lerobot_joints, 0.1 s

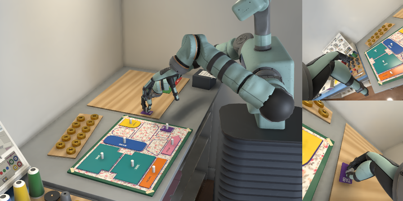R joints 61 43 -64 99 71 -120 147, 538 -184 28, 0 0 -100, 74 -67 0, 5, tips 12 30 105, 20 48 106, 6 49 105. L joints 2 104 37 117 124 -95 65, 418 374 372, 0 0 -100, -100 0 0, 81, tips 13 10 103, 18 -89 104, 3 -90 105. Torso joints 222. Base. Camera 327 1431 885, 10 -89 -44, -99 -12 0
{"right_j1.pos": 61.1, "right_j2.pos": 42.8, "right_j3.pos": -63.5, "right_j4.pos": 98.8, "right_j5.pos": 70.8, "right_j6.pos": -120.0, "right_j7.pos": 147.2, "right_grip.pos": 7, "right_thumb_x.pos": 12.4, "right_thumb_y.pos": 30.5, "right_thumb_z.pos": 104.6, "right_index_x.pos": 20.2, "right_index_y.pos": 48.4, "right_index_z.pos": 105.7, "right_middle_x.pos": 5.6, "right_middle_y.pos": 48.5, "right_middle_z.pos": 105.4, "left_j1.pos": 2.5, "left_j2.pos": 104.5, "left_j3.pos": 37.0, "left_j4.pos": 116.5, "left_j5.pos": 124.5, "left_j6.pos": -95.2, "left_j7.pos": 64.6, "left_grip.pos": 100, "left_thumb_x.pos": 12.7, "left_thumb_y.pos": 10.4, "left_thumb_z.pos": 103.3, "left_index_x.pos": 17.8, "left_index_y.pos": -89.1, "left_index_z.pos": 104.3, "left_middle_x.pos": 3.4, "left_middle_y.pos": -89.5, "left_middle_z.pos": 105.2, "t1.pos": 221.9, "forward.pos": 0.0, "left.pos": 0.0, "turn_left.pos": 0.0}

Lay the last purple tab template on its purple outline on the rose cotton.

{"right_j1.pos": 62.1, "right_j2.pos": 43.6, "right_j3.pos": -62.6, "right_j4.pos": 100.4, "right_j5.pos": 73.7, "right_j6.pos": -122.7, "right_j7.pos": 148.4, "right_grip.pos": 0, "right_thumb_x.pos": 13.1, "right_thumb_y.pos": 35.7, "right_thumb_z.pos": 102.9, "right_index_x.pos": 19.1, "right_index_y.pos": 44.3, "right_index_z.pos": 104.7, "right_middle_x.pos": 5.6, "right_middle_y.pos": 47.0, "right_middle_z.pos": 104.7, "left_j1.pos": 2.5, "left_j2.pos": 104.4, "left_j3.pos": 37.1, "left_j4.pos": 116.6, "left_j5.pos": 124.5, "left_j6.pos": -95.2, "left_j7.pos": 64.7, "left_grip.pos": 100, "left_thumb_x.pos": 12.7, "left_thumb_y.pos": 10.4, "left_thumb_z.pos": 103.3, "left_index_x.pos": 17.8, "left_index_y.pos": -89.1, "left_index_z.pos": 104.3, "left_middle_x.pos": 3.4, "left_middle_y.pos": -89.5, "left_middle_z.pos": 105.2, "t1.pos": 221.9, "forward.pos": 0.0, "left.pos": 0.0, "turn_left.pos": 0.0}
